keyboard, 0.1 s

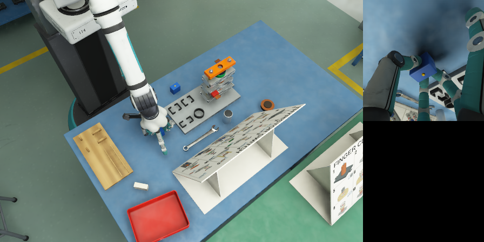R -90 995 519, 12 99 8, 83 -14 54, 24, tips 0 -19 146, 93 -30 143, 11 17 146, -11 17 146, -94 -30 143. Base. Camera 1025, 0 87 49, 100 0 0

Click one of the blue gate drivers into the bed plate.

> x15
